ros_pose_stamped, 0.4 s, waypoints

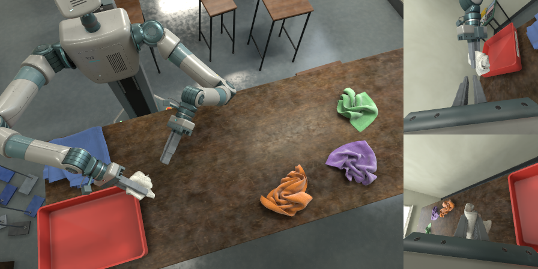R 771 48 265, 46 61 -65, -10 -69 -72, 15. L 690 162 319, 70 -63 -33, -63 -35 -69, 13. Base. Camera 1030 245 1238, -40 8 -91, 27 96 -4
right_pose: {position: {x: 0.7714, y: 0.0484, z: 0.2647}, orientation: {x: -0.897, y: 0.137, z: -0.201, w: 0.369}}
right_gripper: {position: 0.0146}
left_pose: {position: {x: 0.6902, y: 0.1616, z: 0.3194}, orientation: {x: -0.582, y: 0.570, z: -0.579, w: 0.026}}
left_gripper: {position: 0.0134}
base: {forward: 0.0000, left: 0.0000, turn_left: 0.000}

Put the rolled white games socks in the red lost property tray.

right_pose: {position: {x: 0.7669, y: 0.0125, z: 0.2611}, orientation: {x: -0.933, y: -0.033, z: -0.280, w: 0.225}}
right_gripper: {position: 0.0084}
left_pose: {position: {x: 0.6900, y: 0.1617, z: 0.3195}, orientation: {x: -0.582, y: 0.570, z: -0.579, w: 0.026}}
base: {forward: 0.0000, left: 0.0002, turn_left: 0.000}
